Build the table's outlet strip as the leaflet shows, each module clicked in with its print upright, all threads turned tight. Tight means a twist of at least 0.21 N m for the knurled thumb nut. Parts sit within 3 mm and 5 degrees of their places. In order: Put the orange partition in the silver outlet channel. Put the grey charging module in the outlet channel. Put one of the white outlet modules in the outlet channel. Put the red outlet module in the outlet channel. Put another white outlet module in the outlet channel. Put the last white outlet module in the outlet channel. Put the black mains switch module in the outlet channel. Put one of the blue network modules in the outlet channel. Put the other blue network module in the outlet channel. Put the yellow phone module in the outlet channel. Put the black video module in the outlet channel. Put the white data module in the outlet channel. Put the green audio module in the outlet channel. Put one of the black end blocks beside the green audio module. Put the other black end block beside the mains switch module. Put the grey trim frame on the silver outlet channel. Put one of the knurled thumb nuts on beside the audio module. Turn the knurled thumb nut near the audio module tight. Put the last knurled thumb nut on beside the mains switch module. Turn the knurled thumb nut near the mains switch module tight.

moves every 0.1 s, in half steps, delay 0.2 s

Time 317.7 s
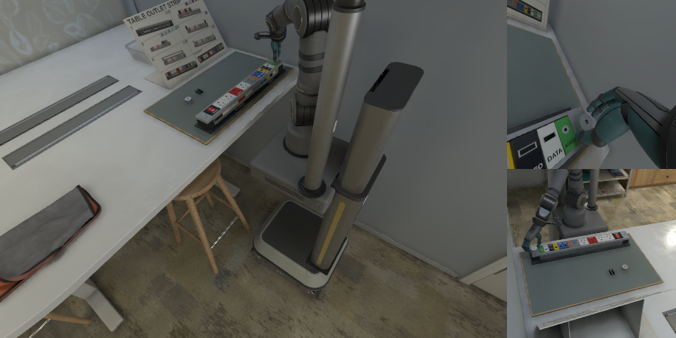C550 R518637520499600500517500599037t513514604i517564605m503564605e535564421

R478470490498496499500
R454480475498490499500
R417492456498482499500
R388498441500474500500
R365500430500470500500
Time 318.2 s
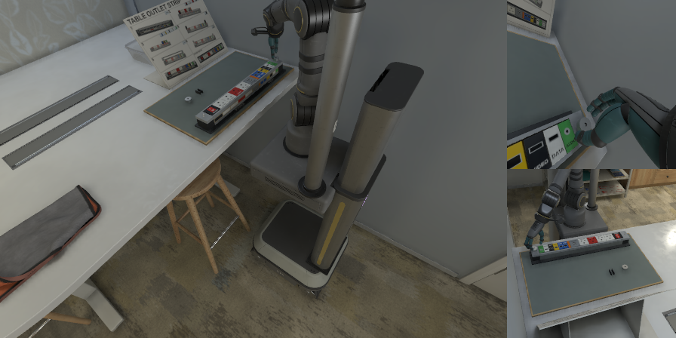C550 R514632517500600500514500599039t513514604i517565605m503565605e535564419

R356500425500468500500
R353500423500466500500
R351500422500466500500
R350500424500466500500
R350500424497466501500
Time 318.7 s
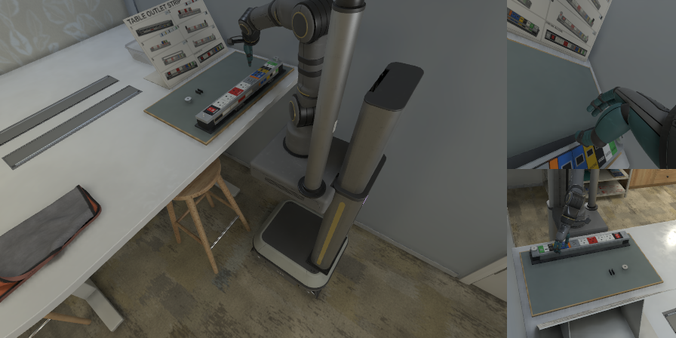C550 R486632502500600500492500600039t513514604i517565605m503565605e534564414

R352500425497466501500
R353500423499466502500
R353500423499466502500
R353500423499466502500
R355500424499466502500
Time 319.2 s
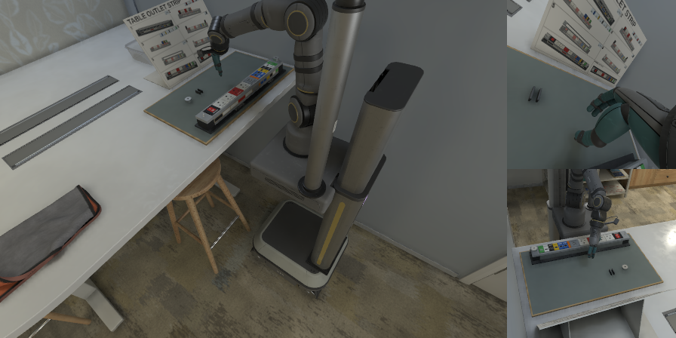C550 R455632486501600500469500595039t513514604i517565605m503565605e530564420

R363502429500468500500
R388510441500474500500e445528551
R420520458500482500500
R456526476499490502500
R480526491
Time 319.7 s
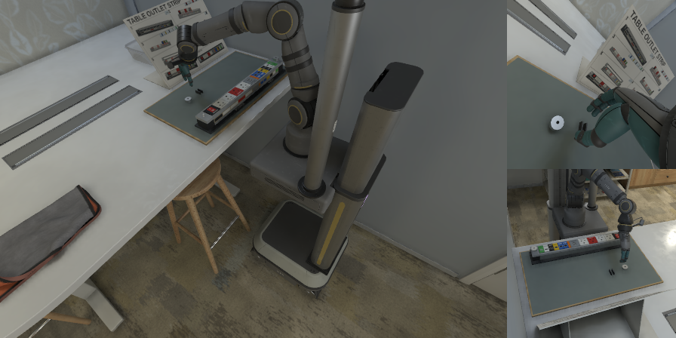C550 R427633471501600500449501586039t513514604i517565605m503565605e518569432

R496518500
hold
R502502501
hold
hold
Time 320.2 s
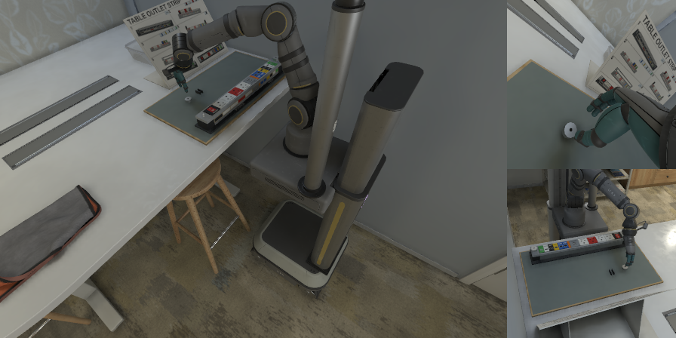C550 R423637469501600499446501584039t513514604i517565605m503565605e515571435

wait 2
R503522499
R504546498502498501500
R504562498
R500562500
R501550503
R499538502
